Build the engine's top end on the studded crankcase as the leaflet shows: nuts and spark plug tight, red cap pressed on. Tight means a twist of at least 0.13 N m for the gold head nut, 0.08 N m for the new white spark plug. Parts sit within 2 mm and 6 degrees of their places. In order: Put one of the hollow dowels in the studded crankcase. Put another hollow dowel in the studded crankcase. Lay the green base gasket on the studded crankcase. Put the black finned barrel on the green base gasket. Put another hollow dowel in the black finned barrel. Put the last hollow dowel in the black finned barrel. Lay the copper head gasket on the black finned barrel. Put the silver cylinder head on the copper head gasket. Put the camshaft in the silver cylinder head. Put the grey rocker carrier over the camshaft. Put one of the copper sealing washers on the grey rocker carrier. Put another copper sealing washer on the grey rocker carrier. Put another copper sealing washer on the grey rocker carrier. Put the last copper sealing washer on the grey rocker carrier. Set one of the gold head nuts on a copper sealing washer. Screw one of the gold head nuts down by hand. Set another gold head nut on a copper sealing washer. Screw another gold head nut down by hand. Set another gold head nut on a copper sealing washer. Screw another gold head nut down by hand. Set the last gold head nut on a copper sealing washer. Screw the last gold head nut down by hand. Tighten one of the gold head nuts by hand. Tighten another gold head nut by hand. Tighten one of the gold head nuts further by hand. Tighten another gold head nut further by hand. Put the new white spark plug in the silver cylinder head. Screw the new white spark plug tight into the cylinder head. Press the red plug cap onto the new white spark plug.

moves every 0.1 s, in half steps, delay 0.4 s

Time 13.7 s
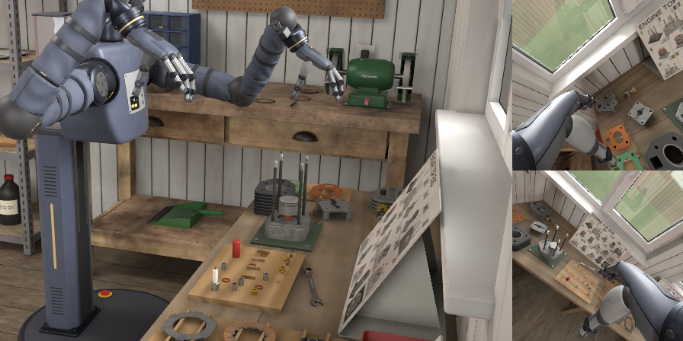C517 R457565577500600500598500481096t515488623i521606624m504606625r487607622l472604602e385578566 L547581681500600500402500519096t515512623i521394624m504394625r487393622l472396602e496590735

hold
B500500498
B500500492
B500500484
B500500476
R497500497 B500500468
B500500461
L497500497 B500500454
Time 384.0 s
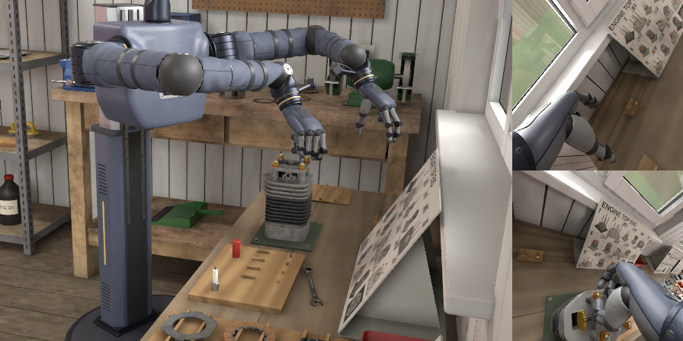C517 R539612628500600500565500424007t516531607i518563608m507543574r490540566l478539560e467556588 L588605671499600500426499568094t515508624i524399625m506399625r490459566l479461560e552553767

R482500454i499499500e478496480 L494494492
R498500439499506501500 L490492491
R502498450 L488492486
R500498479
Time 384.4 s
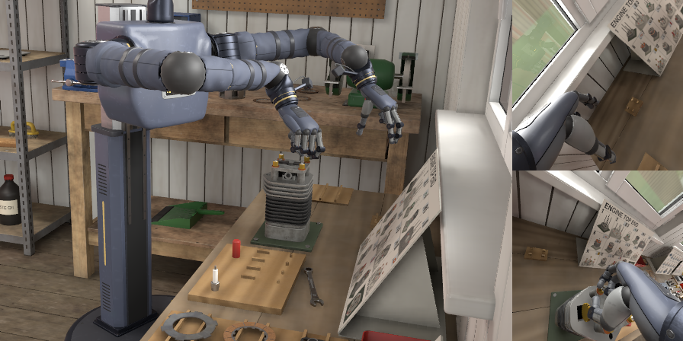C517 R537612628501600501567500426007t518531606i519564608m507543574r490540566l478539560e465556585 L590606673499600500426499567094t515508624i524399625m506399625r490459566l479461560e552552767

R517500505t499502499 L495500493
R532500524t499502499 L508504512
R515500537t502503498 L509506517
R489502539t504504497 L505502507
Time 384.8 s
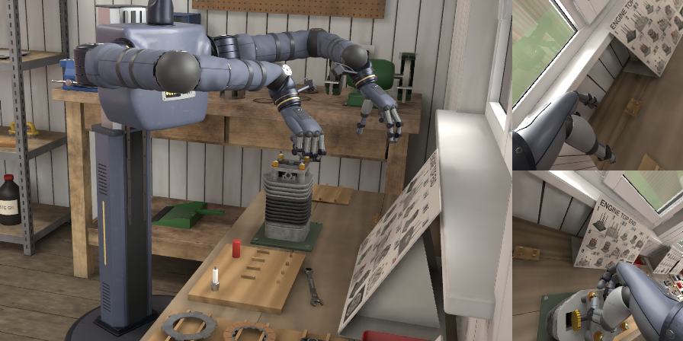C517 R537612621500600500565500424008t518529607i518563608m507543574r490540566l478539560e463556585 L587604669500600500427500568094t515508624i524399625m506399625r490459566l479461560e553553765

R474502511t502502499
R474498484t501500500 L495496493
R473498479e481490480
R467500471i499499499 L497500497
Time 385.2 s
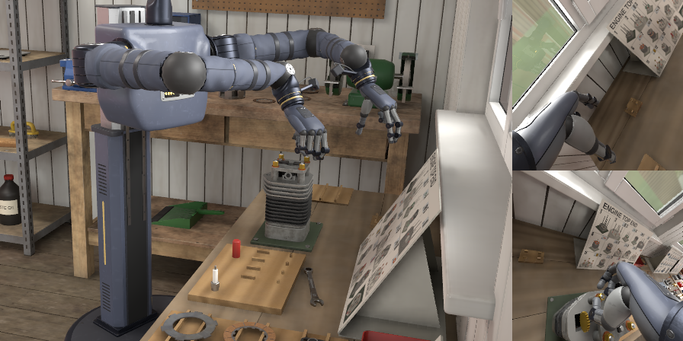C517 R539613628500600500565500424007t517531606i518563608m507543574r490540566l478539560e467556588 L589605672499600500426499568094t515508624i524399625m506399625r490459566l479461560e552554767

R481500453 L491496492
R498502439
R504500463i499497498
R514498505i500499500
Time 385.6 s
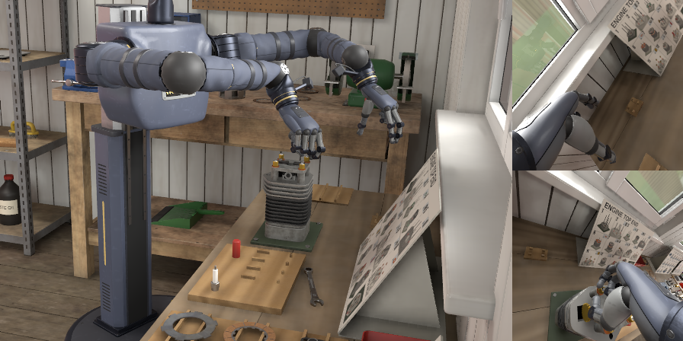C517 R537612628501600500567500426007t518532606i519565609m507543574r490540566l478539560e465555585 L590605673499600500426499567094t515508624i524399625m506399625r490459566l479461560e552553767

R531500528 L508504510
R533502529 L511506515
R509502538t506500501
R488502546501498499500t512500501 L503502500
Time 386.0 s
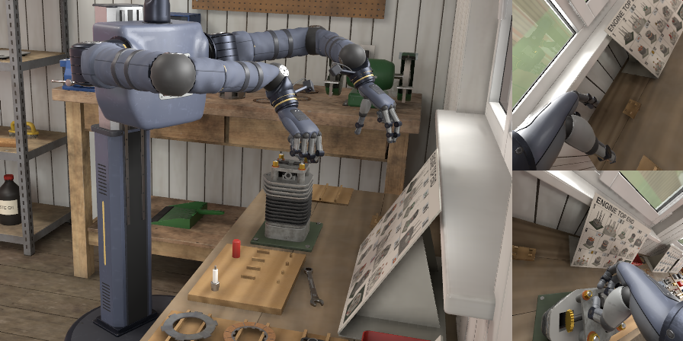C517 R537612620500600501565500424007t518531606i518562607m507543574r490540566l478539560e464556585 L587604669500600501427499568094t515508624i524399625m506399625r490459566l479461560e553553766

R484502521t508500500e499494499
R481500491t502500500e485494484 L500500503
R472498477t499500500e479494478 L496496496e500498500
R466500472i500500499 L494496492e503506494
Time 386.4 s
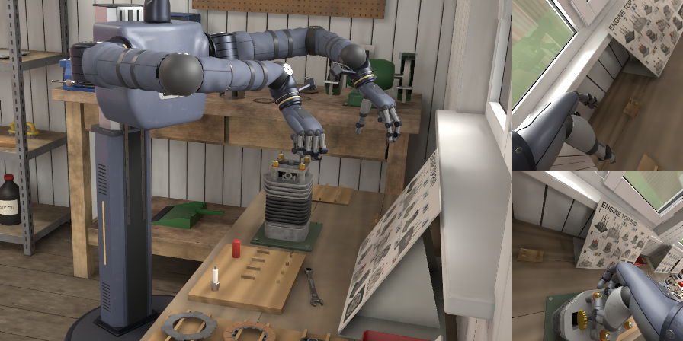C517 R539612628500600500565500424007t516531607i518563608m507543574r490540566l478539560e467556588 L588605671499600500426499568094t515508624i524399625m506399625r490459566l479461560e552553767

R482502457 L494496492
R500502441499506501500i499496499 L490494491
R505500464i498496499
R516498506i499499500
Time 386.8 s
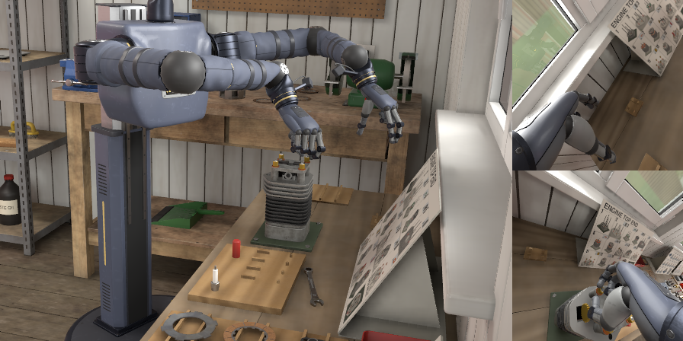C517 R537612628501600501567500426008t518531607i519566609m507543574r490540566l478539560e465555585 L590606672499600500426499567094t515508624i524399625m506399625r490459566l479461560e552553767

R530500527 L508504510
R531500525i500501500
R511502523501498499500t507501500 L502500507
R494504522t512501499
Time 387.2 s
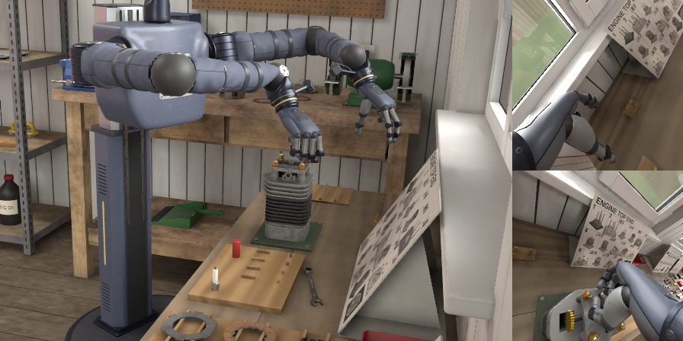C517 R538612621500600500565500424007t517531607i518562608m507543574r490540566l478539560e463556585 L587604669500600500427499568094t515508624i524399625m506399625r490459566l479461560e553553766

R492502512t512502498
R490500499t504501499
R490498493t499500500 L497498497
R493498493 L495498493
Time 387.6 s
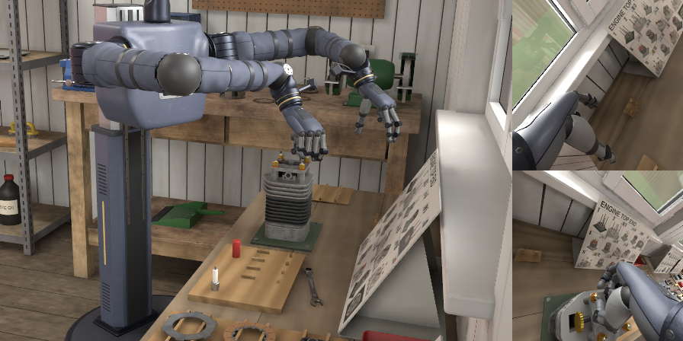C517 R539612625501600501565500424007t516531607i518563608m507543574r490540566l478539560e466556586 L588604671499600500426499568094t515508624i524399625m506399625r490459566l479461560e552553767

hold
hold
hold
hold
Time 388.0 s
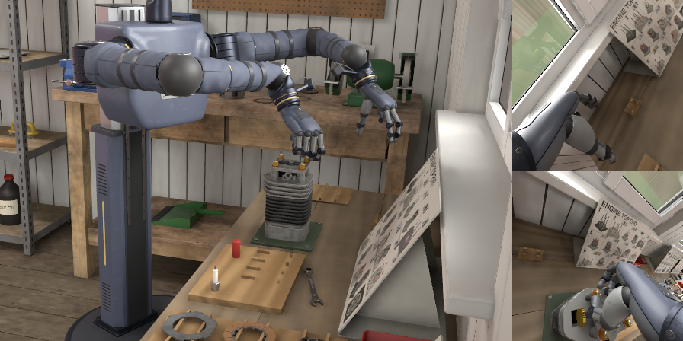C517 R538612624500600500565500424006t518532606i518563608m507543574r490540566l478539560e465556585 L588605671499600500426499568094t515508624i524399625m506399625r490459566l479461560e552553767

R499484499t500498500i500502500e500482503
R499472499500498500500e497478500 Le501500499
R500476500500488500500
R500486500500478500500
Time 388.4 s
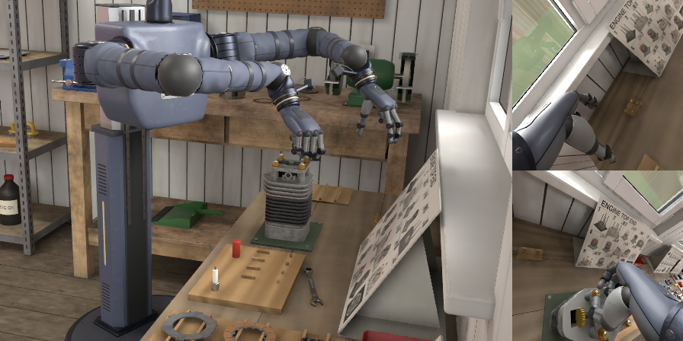C517 R538612625500600500565500424007t518531606i518563608m507543574r490540566l478539560e465556585 L588605671499600500426499568094t515508624i524399625m506399625r490459566l479461560e552553766

R500494500500474500500
R501496499500474500500
R501500499500480500500 L500498500
R500504500500486500500
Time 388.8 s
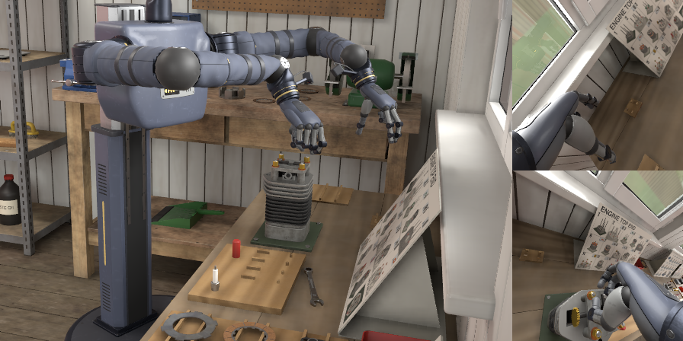C517 R538608624500600500572500430009t518530606i518565608m507543574r490540566l478539560e463553584 L588605671499600500426499568094t515508624i524399625m506399625r490459566l479461560e552553766

hold
hold
hold
hold
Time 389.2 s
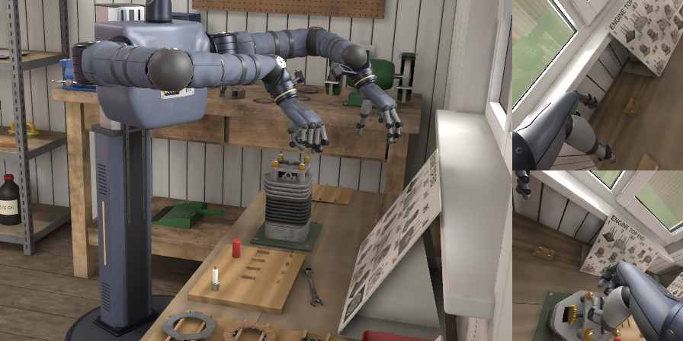C517 R538608624500600500582500442009t518530606i518565608m507543574r490540566l478539560e460553581 L588605671499600500426499568094t515508624i524399625m506399625r490459566l479461560e552553766

hold
R501500501
hold
R500500500
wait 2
R500510500
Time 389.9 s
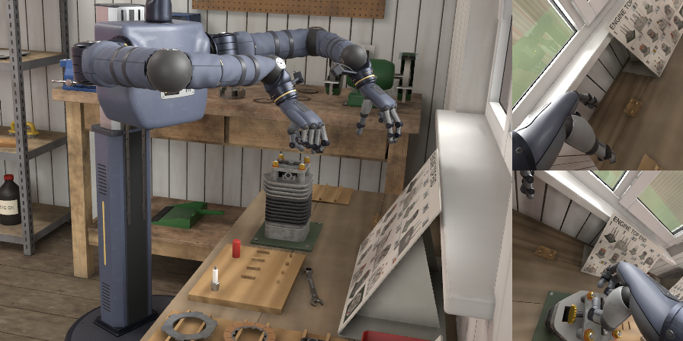C517 R538608624500600500582500443009t518530606i518565608m507543574r490540566l478539560e460554581 L588605671499600500426499568094t515508624i524399625m506399625r490459566l479461560e552553766

R500520500
R500522500
R499520499
R499512499
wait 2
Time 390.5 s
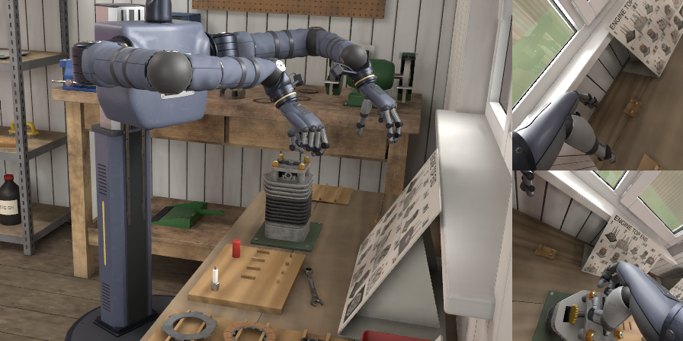C517 R538611624500600500582500443009t518530606i518565608m507543574r490540566l478539560e460556581 L588605671499600500426499568094t515508624i524399625m506399625r490459566l479461560e552553766

Rt500505500i500495500
R500500500
hold
Rt500499500i501495500
Rt500497500i501495500
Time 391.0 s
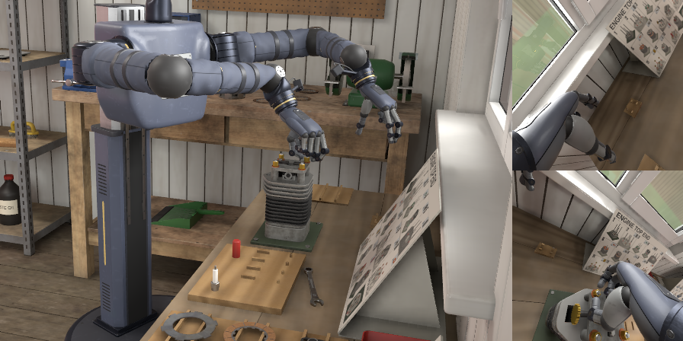C517 R538613624500600500582500443009t518530606i518565608m507543574r490540566l478539560e460557581 L588605671499600500426499568094t515508624i524399625m506399625r490459566l479461560e552553766

Rt500501499i500497499
Rt501509495i502491494m500500497r500500498l501500498
Rt502517491i503486489r500500497
Rt502518490i504484488m500500497l501500497
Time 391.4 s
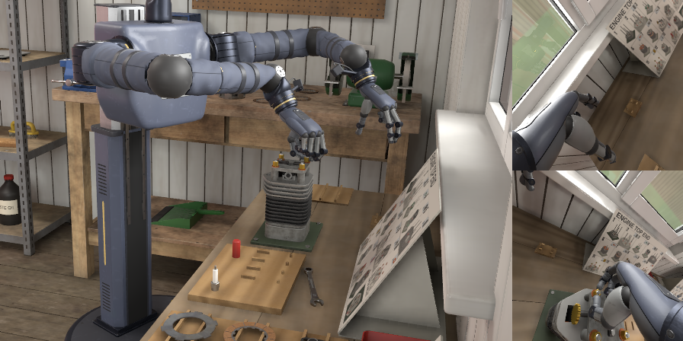C517 R538613624500600500582500443004t518532606i519559608m507543574r490540566l478539560e460557581 L588605671499600500426499568094t515508624i524399625m506399625r490459566l479461560e552553766

Rt502517491i503483489m500500497r500500497
Rt501513494i502487492m500500497r500500497l501500498
Rt501508497i502491495m500500497l501500498
Rt501509496i501490494m500500497r500500497l500500498
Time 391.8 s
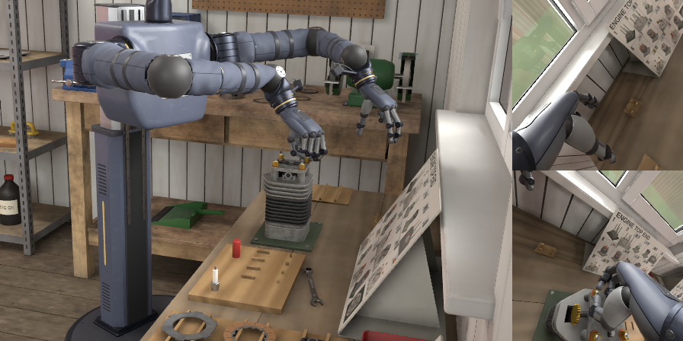C517 R538613624500600500582500443002t518534605i519558608m507543571r490540563l479539557e460557581 L588605671499600500426499568094t515508624i524399625m506399625r490459566l479461560e552553766

Rt502511495i498488493m500500497l500500498
Rm500500497r500501497l500500498
R500500500500504500500t503512494i501487492m500500497l500501498
R499500499500510500500t504514492i503485491m500501498r500501498l500501498e504496504
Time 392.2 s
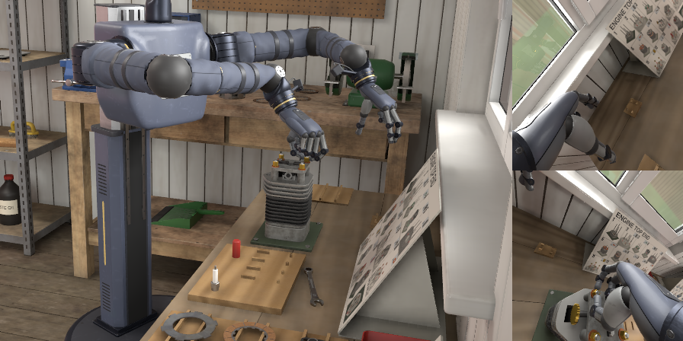C517 R538613624500600500582500443001t517534606i521558608m507543568r490540560l479540555e460557581 L588605671499600500426499568094t515508624i524399625m506399625r490459566l479461560e552553766

R499500501500516500500t503510495i502489494m500501498r500501498e509496508
R499500501500524500500t503508496i502491495l500501499
R499500501500530500500t503509496m500501499r500501499l500501499
R500500503500534500500t503511494i502489493r499502499
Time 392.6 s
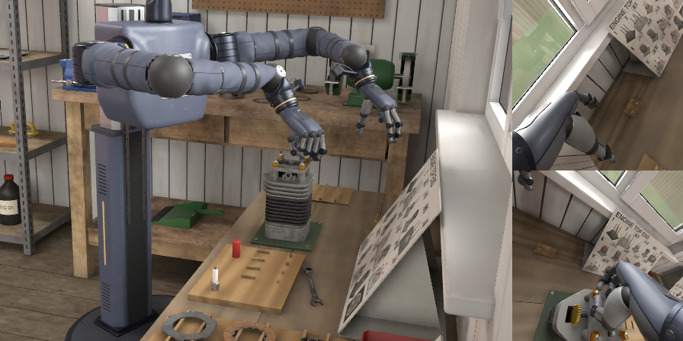C517 R538613624500600500580500440001t516534606i518557608m507544564r490541558l479540552e461556582 L588605671499600500426499568094t515508624i524399625m506399625r490459566l479461560e552553766

R500500503499536499500t503513493i502487492
R500500503500534500500t503515492i503485491e522500523
R500500503500534500500t504517490i504484489 Le500500500
R502502504500534500500t504518489i501482487e521504524
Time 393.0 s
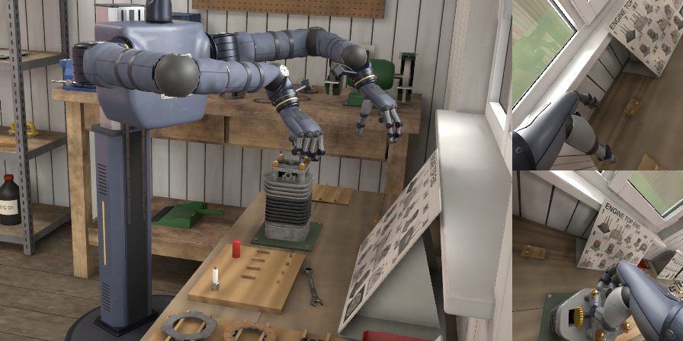C517 R538613624500600500565500424002t517535606i518557608m507545563r490542556l478541551e465557585 L588605671499600500426499568094t515508624i524399625m506399625r490459566l479461560e552553766

R500500503500536500500
R500500503500536500500e520494526
R500502503500534500500e520484529
R500500503500532500500 Le500498500
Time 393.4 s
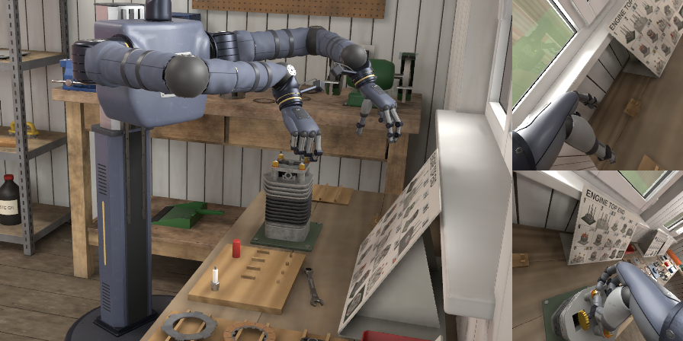C517 R538613624500600500543500410001t516535606i518557608m507545563r490543556l478542551e469558591 L588605671499600500426499568094t515508624i524399625m506399625r490459566l479461560e552553766

R500500503500526500500
R501502501500518500500
R501502501500512500500
hold
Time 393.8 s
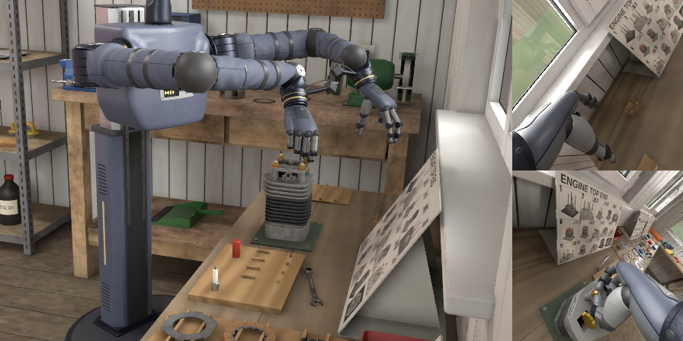C517 R538613624500600500518500402001t516535606i519557608m507545563r490543556l478542551e473555596 L588605671499600500426499568094t515508624i524399625m506399625r490459566l479461560e552554766

hold
Rt504514492i502486491
Rt502505498i501495498
Rt500499500i500501500
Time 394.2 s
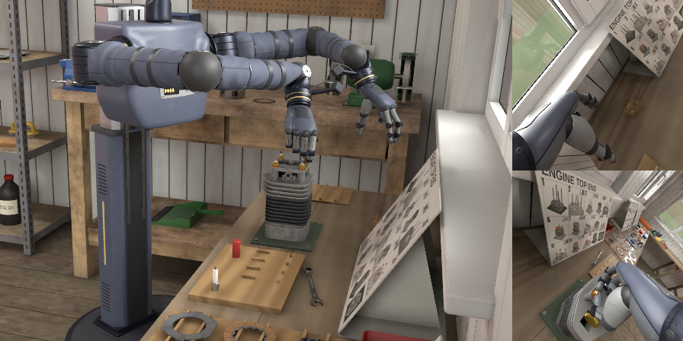C517 R538613624500600499508499400001t516535606i519557608m507545563r490543556l478542551e475556598 L588605671499600500426499568094t515508624i524399625m506399625r490459566l479461560e552553766

Rt500497500i500502500
R500502500t500496500i499504500
Rt500495500i499504500
Rt501497500i499506499m500499505r500498504l500499504
R500498500i499504499m500499506r500499504l500499503
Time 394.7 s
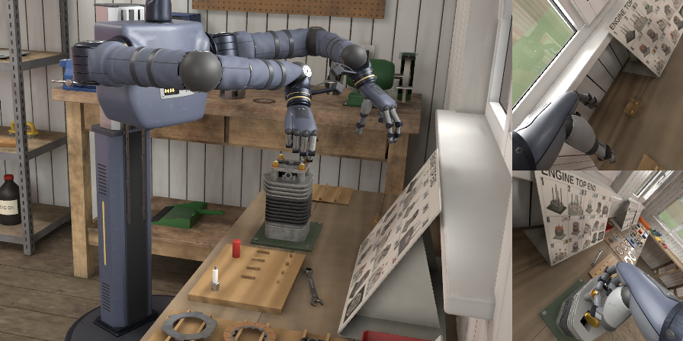C517 R538613625501600500508500400003t516534606i519559608m507545563r490543556l478542551e475556598 L588605671499600500426499568094t515508624i524399625m506399625r490459566l479461560e552553766

Rm500500506r500498507l501498506
Rt501500500m499500506l501499503
Rm499500505r500500504l500500503
Rm500499504r500500502l500500502
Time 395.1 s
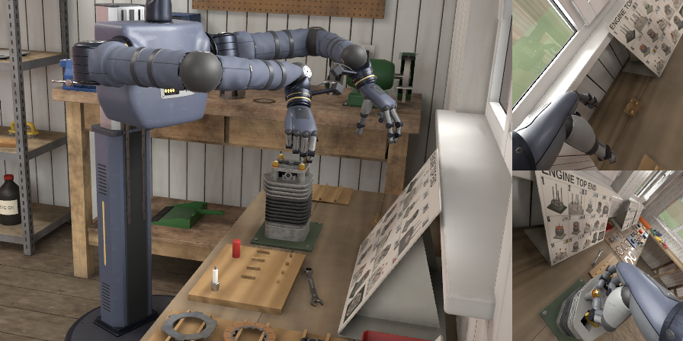C517 R538613625500600500508500400010t516529606i518564608m507544567r490541559l478541554e475556598 L588605671499600500426499568094t515508624i524399625m506399625r490459566l479461560e552553766

Rm500500502r500500502
R500500500500498500500r500500502
R500500500500494500500m500500501r500500502l501500501
R499500499500486500500
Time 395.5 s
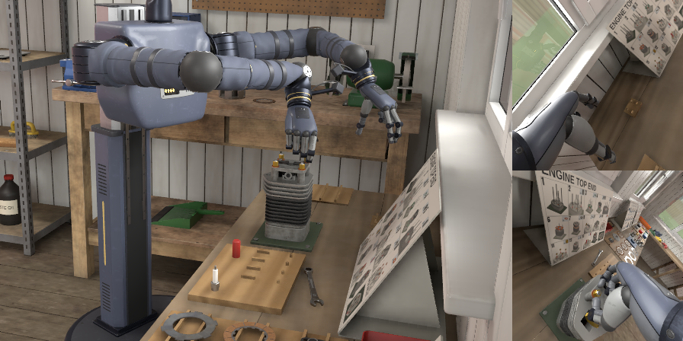C517 R538613625500600500508500400010t517529606i518565608m506543573r490541564l478540558e475556598 L588605671499600500426499568094t515508624i524399625m506399625r490459566l479461560e552553766

R499500499500478500500
R500500500500470500500
R500498500500466500500
R499500499500464500500
R500500500500464500500e479488476
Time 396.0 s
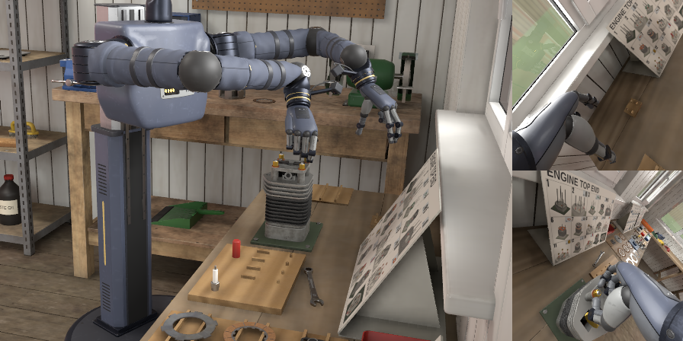C517 R538613625500600500516500401010t517529606i518565608m506543574r490541566l479539559e473556596 L588605671499600500426499568094t515508624i524399625m506399625r490459566l479461560e552553766

R501500499500464500500
R501498499500464500500
R500500500500464500500
R499500499500464500500
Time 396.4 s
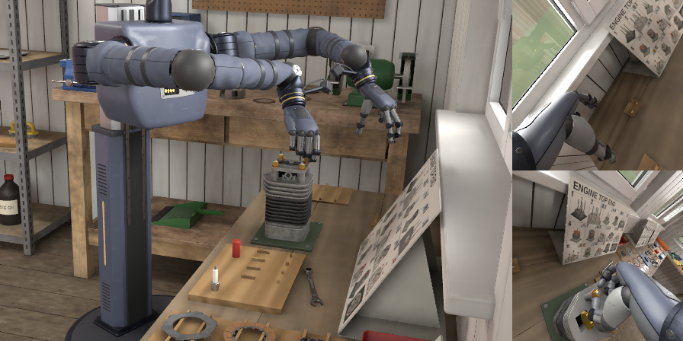C517 R538613625500600500541500409010t517529606i518565608m506543574r490541566l479539559e469554591 L588605671499600500426499568094t515508624i524399625m506399625r490459566l479461560e552553766

R499500499501464501500
R500500500501464499500e476492479
R500500500501464499500
R500500500500464500500
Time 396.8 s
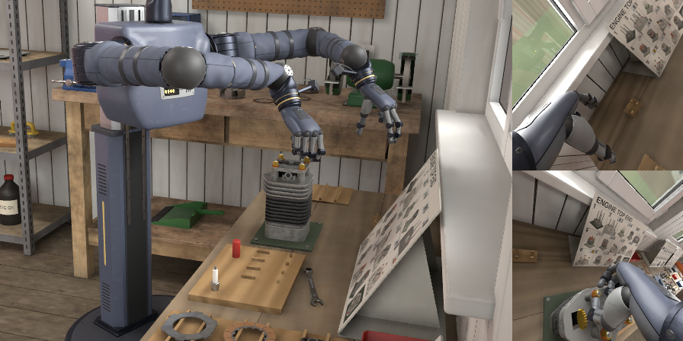C517 R538613624500600499565499424010t517529606i518565608m506543574r490541566l479539559e465553586 L588605671499600500426499568094t515508624i524399625m506399625r490459566l479461560e552553766

R500500500500464500500
R501500499500464500500
R501500499500464500500
R500500500500464500500
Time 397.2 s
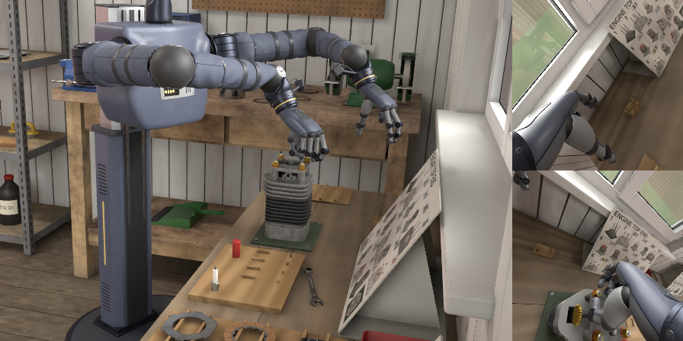C517 R538613624500600500584500445010t517529606i518565608m506543574r490541566l479539559e459552581 L588605671499600500426499568094t515508624i524399625m506399625r490459566l479461560e552553766

R500500500501464499500
R500500500501464499500e478496486
R499498499501464501500 Le500496500
R500498500500466500500
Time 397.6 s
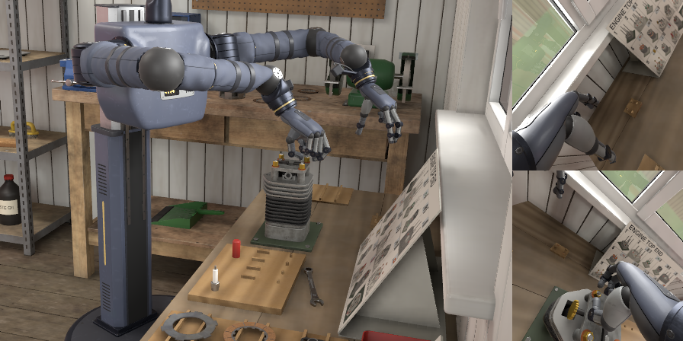C517 R538613624500600499596500471010t517529606i518565608m506543574r490541566l479539559e455553577 L588605671499600500426499568094t515508624i524399625m506399625r490459566l479461560e552553766

R501500499501468499500
R500502500500476500500
R501498499500486500500
R500498500500492500500
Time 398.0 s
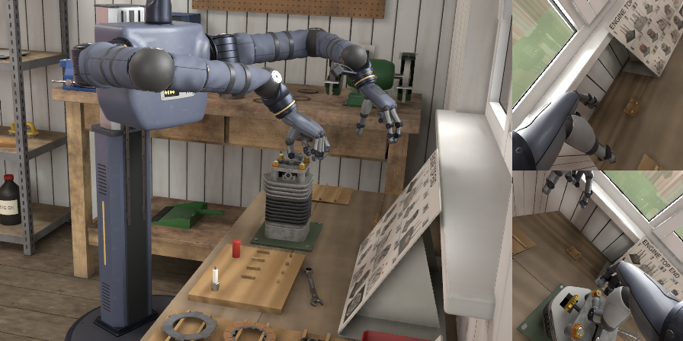C517 R538613624500600500600500498010t517529606i518565608m506543574r490541566l479539559e451552574 L589604671499600500426500568094t515508624i524399625m506399625r490459566l479461560e552553766

hold
hold
hold
Rt500505500i500495500
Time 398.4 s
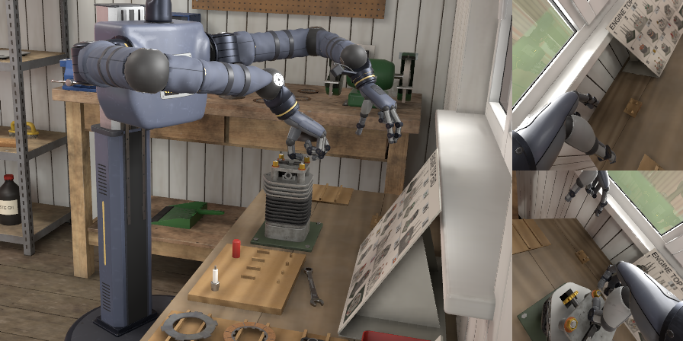C517 R539613624501600500599499514010t517529606i518565608m506543574r490541566l479539559e450553574 L588605671499600500426499568094t515508624i524399625m506399625r490459566l479461560e552553766

hold
Ri500495500
Rt500499500i500495500
Rt500497500i500495500
Rt500498500i500499500
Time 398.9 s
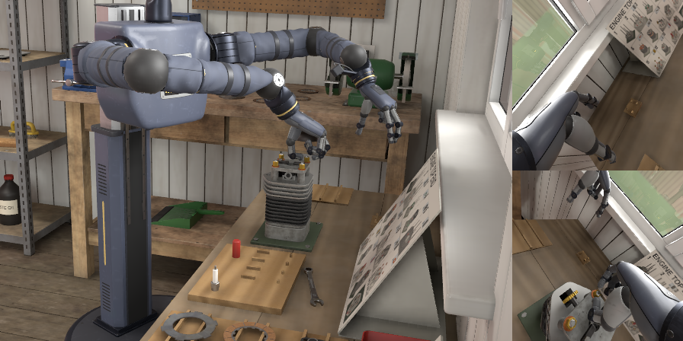C517 R539613624501600500599499515007t517532606i518563608m506543574r490541566l479539559e449553574 L588605671499600500426499568094t515508624i524399625m506399625r490459566l479461560e552553766

Rt501506497i501494496m500500498r500500498l500500499
Rt501511495i502491494m500500497r500500497l500500497
Rt501508497i501493496m500500497l501500497
Rt501508497i502491496m500500497r500500497
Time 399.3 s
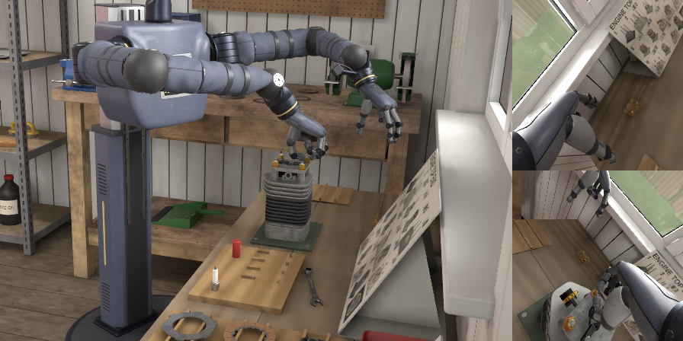C517 R539613624501600500599499515005t517531606i518558608m506543574r490541566l479539559e450553574 L588605671499600500426499568094t515508624i524399625m506399625r490459566l479461560e552553766

Rm500500497r500500497l501501498
Rm500500497l500500498
Rt501509496i502490494m500500497r500500497l500500498
Rt501511495i502488493m500500497l500500498
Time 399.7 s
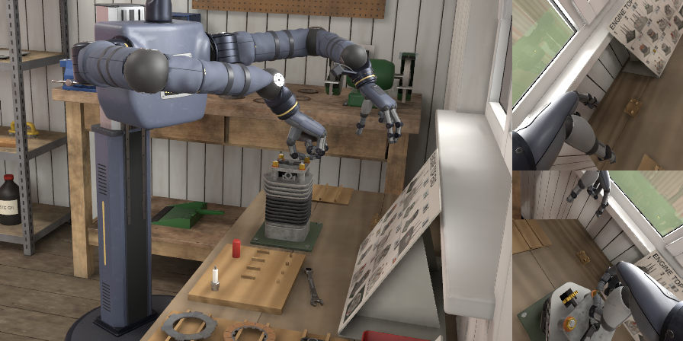C517 R539613624501600500599499515002t517534605i518558608m506543571r490541563l479540557e450553574 L588605671499600500426499568094t515508624i524399625m506399625r490459566l479461560e552553766

Rt501513493i502486491m500500497r500501497l500501498
R499502501500504500500t501515491i500484489m500500497l500501498
R499502499500510500500t502516491i499484489r500501498l500501498
R500502494500516500500t504518489i503482487m500501498r500501498
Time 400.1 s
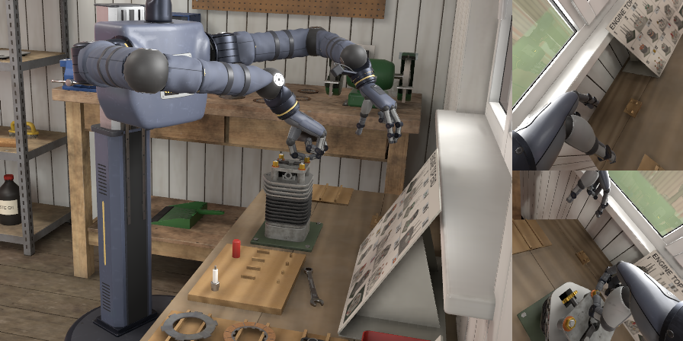C517 R539613624501600500599499515002t518534606i520558608m506544568r490540560l479540554e449553573 L588605671499600500426499568094t515508624i524399625m506399625r490459566l479461560e552553766

R500502494500524500500l500501499
R498502496500532500500r500501499
R498502496500536500500m500501499r500501499
R498502496500536500500
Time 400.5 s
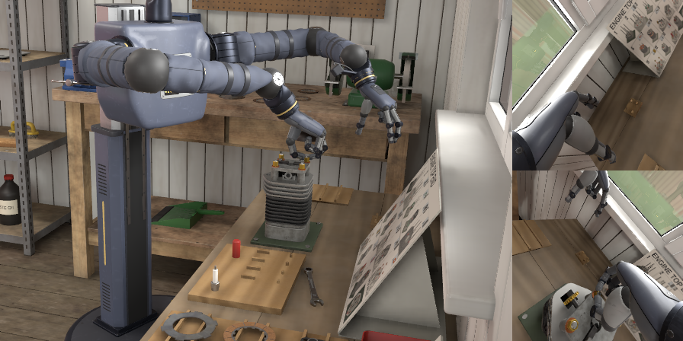C517 R539613625501600500599499510001t516534606i520558608m506544564r490541557l478541552e450553574 L588605671499600500426499568094t515508624i524399625m506399625r490459566l479461560e552553766

R498502496500536500500
R497502494499536501500
R497502494499536501500
R497502494501536501500e519494515
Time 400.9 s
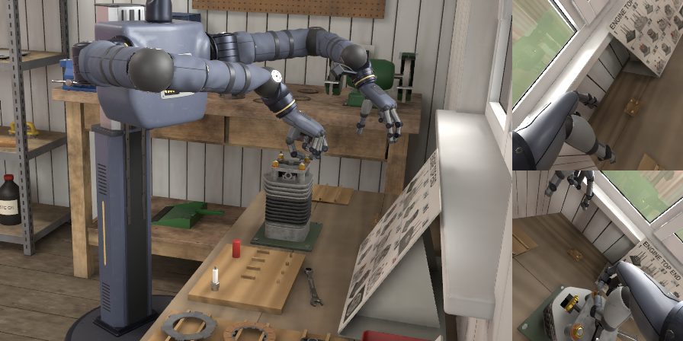C517 R539613625501600500599499487002t516534606i519558608m506545563r490543556l478542551e453553576 L588605671499600500426499568094t515508624i524399625m506399625r490459566l479461560e552553766

R495502493500538500500
R495502493499536501500
R495502493499534501500t508518489
R494502492500528500500
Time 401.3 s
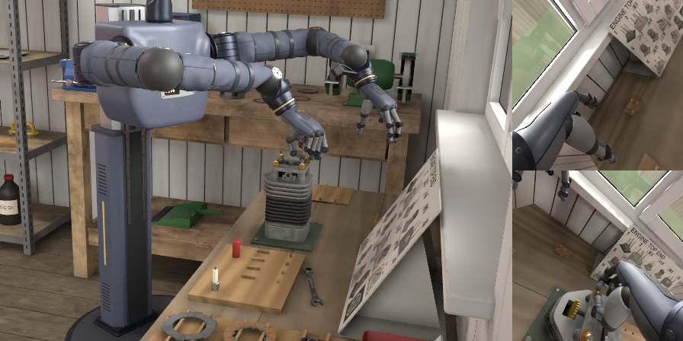C517 R539613625501600500592499462002t514535606i519558608m506545563r490543556l478542551e457552579 L589605671499600500426499568094t515508624i524399625m506399625r490459566l479461560e552553766

R494502492500520500500
R491502492500514500500
R491500492
hold
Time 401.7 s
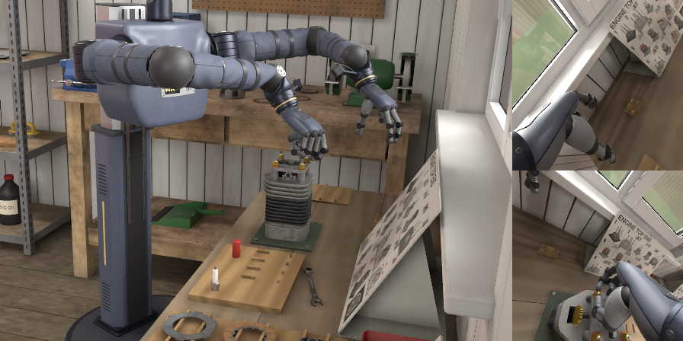C517 R539613625501600500580499440001t515535606i519557608m506545563r490543556l478542551e462553583 L589605671499600500426499568094t515508624i524399625m506399625r490459566l479461560e552552766

hold
R497498497500500500500
hold
R493500496t500514492i503484490
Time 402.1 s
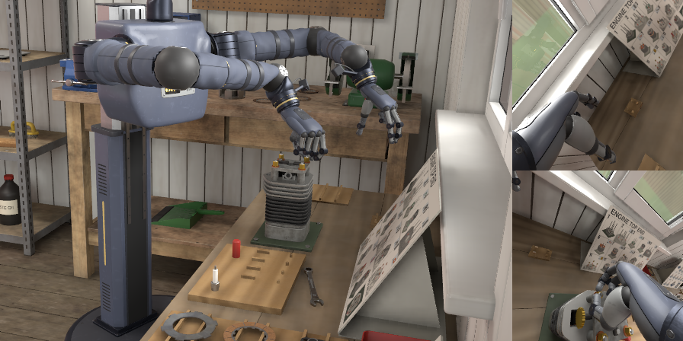C517 R539613625501600500575499434001t519536606i519557608m506545563r490543556l478542551e463553584 L589605671499600500426499568094t515508624i524399625m506399625r490459566l479461560e552552766

Rt500513493
hold
Rt499509494i502488492m500499502r500500501l500499501
Rt498500500i500499498m500499505r500497503
Rt497490503i498509501m500499510r500498505l501497505
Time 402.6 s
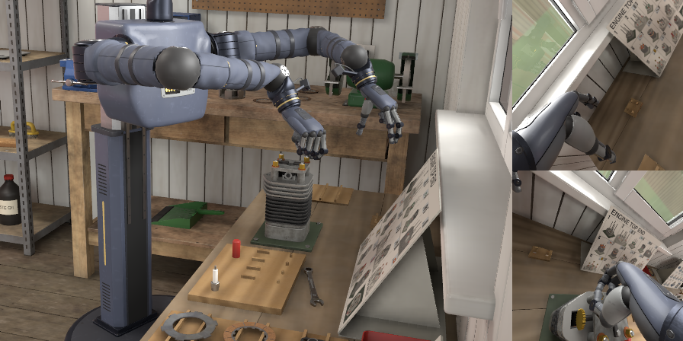C517 R540613625501600500575499434000t520542603i519553606m506545563r490543556l478542551e463553584 L589605671499600500426499568094t515508624i524399625m506399625r490459566l479461560e552552766

Rt497488504i498512502m500500508r500498508l501498505
Rt497486504i498512502m500500502
Rt497488504i499506501m500500502l500500502
Rt500497500i500501500r500500502l500500502
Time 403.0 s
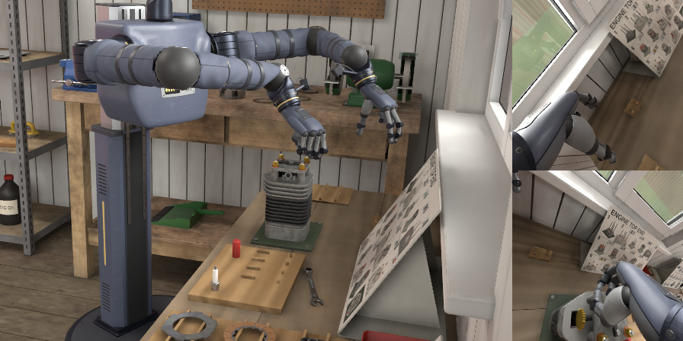C517 R539612626501600500575499434000t520541603i519555606m506544568r490540559l478540553e463553584 L589605671499600500426499568094t515508624i524399625m506399625r490459566l479461560e552552766

Rm500500503 L500500503
R500498503t501503498l501500502 L500500503
hold
hold
